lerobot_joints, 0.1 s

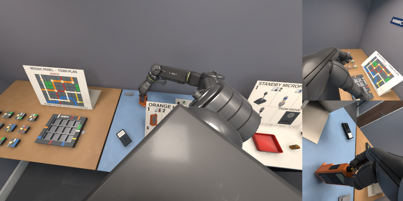R joints 15 58 -30 86 -79 63 71, 453 -328 130, 33 5 -94, -16 99 0, 16, tips 13 23 104, 20 52 105, 5 51 106, -8 34 48, -18 34 43. L joints -40 73 74 140 80 -66 95, 408 313 545, 47 -65 -60, -80 -60 3, 81, tips 13 10 103, 18 -89 104, 3 -89 105, -11 -90 102, -24 -88 86. Torso joints 881. Base. Head -45 57. Camera 102 -50 738, 38 -39 -84, -71 -70 0
{"right_j1.pos": 15.0, "right_j2.pos": 58.1, "right_j3.pos": -29.8, "right_j4.pos": 85.7, "right_j5.pos": -79.1, "right_j6.pos": 63.0, "right_j7.pos": 70.8, "right_grip.pos": 20, "right_thumb_x.pos": 13.1, "right_thumb_y.pos": 22.6, "right_thumb_z.pos": 104.5, "right_index_x.pos": 19.7, "right_index_y.pos": 51.9, "right_index_z.pos": 105.3, "right_middle_x.pos": 5.2, "right_middle_y.pos": 51.2, "right_middle_z.pos": 105.6, "right_ring_x.pos": -8.1, "right_ring_y.pos": 34.5, "right_ring_z.pos": 47.5, "right_little_x.pos": -18.1, "right_little_y.pos": 34.1, "right_little_z.pos": 43.4, "left_j1.pos": -40.4, "left_j2.pos": 73.0, "left_j3.pos": 74.4, "left_j4.pos": 140.0, "left_j5.pos": 80.0, "left_j6.pos": -66.4, "left_j7.pos": 94.6, "left_grip.pos": 100, "left_thumb_x.pos": 12.6, "left_thumb_y.pos": 10.3, "left_thumb_z.pos": 103.3, "left_index_x.pos": 17.8, "left_index_y.pos": -89.0, "left_index_z.pos": 104.3, "left_middle_x.pos": 3.3, "left_middle_y.pos": -89.5, "left_middle_z.pos": 105.3, "left_ring_x.pos": -10.6, "left_ring_y.pos": -90.1, "left_ring_z.pos": 102.1, "left_little_x.pos": -23.7, "left_little_y.pos": -87.9, "left_little_z.pos": 85.8, "t1.pos": 881.2, "forward.pos": 0.0, "left.pos": 0.0, "turn_left.pos": 0.0, "pan.pos": -45.3, "tilt.pos": 57.0}

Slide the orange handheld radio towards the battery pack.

{"right_j1.pos": 16.0, "right_j2.pos": 55.7, "right_j3.pos": -30.6, "right_j4.pos": 88.7, "right_j5.pos": -83.0, "right_j6.pos": 63.6, "right_j7.pos": 74.3, "right_grip.pos": 2, "right_thumb_x.pos": 15.0, "right_thumb_y.pos": 48.8, "right_thumb_z.pos": 94.5, "right_index_x.pos": 17.4, "right_index_y.pos": 39.4, "right_index_z.pos": 100.0, "right_middle_x.pos": 4.8, "right_middle_y.pos": 36.8, "right_middle_z.pos": 98.4, "right_ring_x.pos": -8.2, "right_ring_y.pos": 34.6, "right_ring_z.pos": 47.2, "right_little_x.pos": -17.8, "right_little_y.pos": 34.1, "right_little_z.pos": 43.5, "left_j1.pos": -40.4, "left_j2.pos": 73.0, "left_j3.pos": 74.5, "left_j4.pos": 139.8, "left_j5.pos": 80.1, "left_j6.pos": -66.4, "left_j7.pos": 94.5, "left_grip.pos": 100, "left_thumb_x.pos": 12.6, "left_thumb_y.pos": 10.3, "left_thumb_z.pos": 103.3, "left_index_x.pos": 17.8, "left_index_y.pos": -89.0, "left_index_z.pos": 104.3, "left_middle_x.pos": 3.3, "left_middle_y.pos": -89.5, "left_middle_z.pos": 105.3, "left_ring_x.pos": -10.6, "left_ring_y.pos": -90.1, "left_ring_z.pos": 102.1, "left_little_x.pos": -23.7, "left_little_y.pos": -87.9, "left_little_z.pos": 85.8, "t1.pos": 880.5, "forward.pos": 0.1, "left.pos": -0.1, "turn_left.pos": 0.0, "pan.pos": -45.2, "tilt.pos": 57.0}
